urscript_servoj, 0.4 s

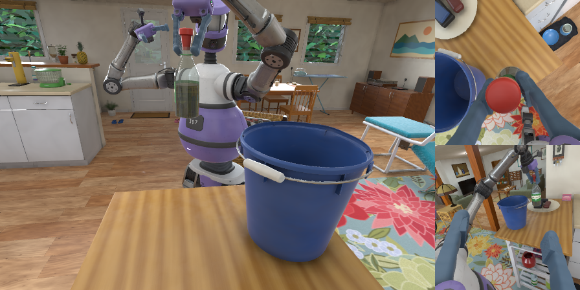R joints 78 43 -7 133 -73 67 51, 273 -121 1432, 26 96 -7, 86 -27 -43, 100. L joints 129 38 -90 64 -92 107 44, 579 354 1378, 41 16 -90, 36 -93 0, 25. Torso joints 274. Camera 999 756 1379, -75 -54 -39, -60 80 3
servoj([1.3605, 0.7576, -0.1285, 2.3226, -1.2734, 1.1700, 0.8962]) # right
rq_move(0) # right
servoj([2.2454, 0.6602, -1.5702, 1.1227, -1.6018, 1.8646, 0.7757]) # left
rq_move(191) # left
set_torso([0.274])

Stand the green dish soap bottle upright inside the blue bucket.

servoj([1.3595, 0.7585, -0.1275, 2.3240, -1.2732, 1.1700, 0.8965]) # right
servoj([2.4102, 0.8172, -1.7412, 1.1794, -1.5495, 1.8880, 0.7545]) # left
rq_move(216) # left
